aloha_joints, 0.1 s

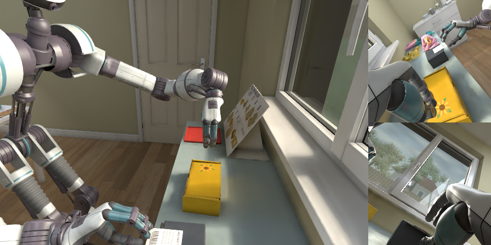R joints 13 58 -19 116 -93 -33 139, 658 -336 883, 90 17 -40, 39 8 92, 35, tips 21 31 153, 30 86 154, 6 85 155. L joints 82 35 -49 94 83 -74 -31, 753 56 956, 1 -7 -100, -23 97 -7, 0, tips 22 -49 154, 30 -65 155, 6 -65 155. Torso joints 450. Base. Camera 858 -682 1346, -24 89 -39, 96 27 1
[1.425, 0.607, -0.856, 1.647, 1.454, -1.290, -0.544, 0.00, 0.022, -0.049, 0.154, 0.030, -0.065, 0.155, 0.006, -0.065, 0.155, 0.229, 1.006, -0.336, 2.018, -1.623, -0.585, 2.419, 0.29, 0.021, 0.031, 0.153, 0.030, 0.086, 0.154, 0.006, 0.085, 0.155, 0.450, 0.000, 0.000, 0.000]

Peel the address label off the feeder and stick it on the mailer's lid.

[1.424, 0.607, -0.856, 1.647, 1.455, -1.289, -0.544, 0.00, 0.024, -0.066, 0.148, 0.030, -0.053, 0.150, 0.006, -0.059, 0.152, 0.296, 0.967, -0.370, 1.967, -1.663, -0.570, 2.451, 0.29, 0.022, 0.030, 0.153, 0.030, 0.086, 0.155, 0.006, 0.086, 0.155, 0.450, 0.000, 0.000, 0.000]
